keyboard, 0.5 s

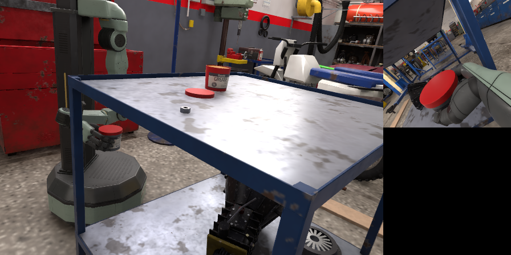R -335 513 1205, 90 36 23, 25 0 -97, 85, tips 19 4 149, 27 108 150, 5 108 150, -17 108 146. Camera 1092, 3 33 94, 99 -10 0

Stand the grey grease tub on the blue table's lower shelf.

> f24 x15 thumb -1 0 0
